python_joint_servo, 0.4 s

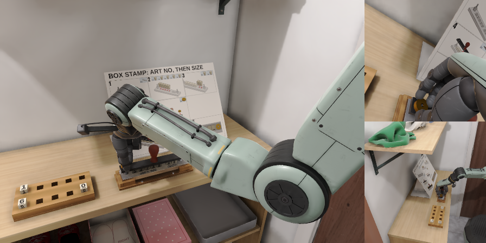R joints -53 12 90 -26 -76 46, 480 408 66, 0 1 -100, 99 13 0, 14, tips 17 38 148, 32 72 150, 7 71 149, -13 52 68. Torso joints 736. Camera -139 291 508, 89 -6 -45, -6 -100 3
arm.servo_j([-0.924, 0.213, 1.568, -0.457, -1.319, 0.808])
arm.gripper.move(0.014)
arm.move_thumb(0.017, 0.038, 0.148)
arm.move_index(0.032, 0.072, 0.150)
arm.move_middle(0.007, 0.071, 0.149)
arm.move_ring(-0.013, 0.052, 0.068)
torso.move(0.736)

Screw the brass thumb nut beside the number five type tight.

arm.servo_j([-0.909, 0.215, 1.572, -0.420, -1.315, 0.745])
arm.gripper.move(0.015)
arm.move_thumb(0.017, 0.037, 0.148)
arm.move_index(0.032, 0.073, 0.150)
arm.move_middle(0.007, 0.072, 0.148)
